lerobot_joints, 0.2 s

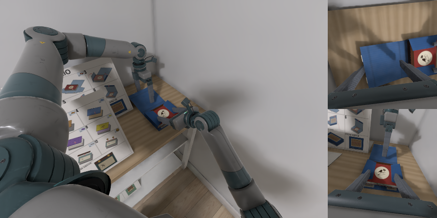R joints 35 -5 -52 98 36 -65 -8, 548 293 40, 26 79 -55, 95 -32 0, 89. L joints 99 60 -118 83 -76 70 0, 613 485 33, -3 -10 -99, -32 -94 11, 128. Torso joints 681. Base. Head 32 46. Camera 121 45 587, 59 37 -72, 53 -85 0
{"right_j1.pos": 34.7, "right_j2.pos": -4.8, "right_j3.pos": -52.2, "right_j4.pos": 97.7, "right_j5.pos": 35.8, "right_j6.pos": -64.6, "right_j7.pos": -7.8, "right_grip.pos": 69, "left_j1.pos": 99.2, "left_j2.pos": 59.7, "left_j3.pos": -118.1, "left_j4.pos": 83.3, "left_j5.pos": -76.4, "left_j6.pos": 70.4, "left_j7.pos": 0.4, "left_grip.pos": 100, "t1.pos": 680.5, "forward.pos": 0.0, "left.pos": 0.0, "turn_left.pos": 0.0, "pan.pos": 32.2, "tilt.pos": 45.8}

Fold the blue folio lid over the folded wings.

{"right_j1.pos": 34.7, "right_j2.pos": -5.0, "right_j3.pos": -52.9, "right_j4.pos": 96.3, "right_j5.pos": 35.4, "right_j6.pos": -65.5, "right_j7.pos": -7.8, "right_grip.pos": 70, "left_j1.pos": 100.9, "left_j2.pos": 60.0, "left_j3.pos": -117.5, "left_j4.pos": 85.2, "left_j5.pos": -76.6, "left_j6.pos": 72.2, "left_j7.pos": 2.2, "left_grip.pos": 100, "t1.pos": 679.8, "forward.pos": 0.0, "left.pos": 0.0, "turn_left.pos": 0.0, "pan.pos": 32.2, "tilt.pos": 45.7}
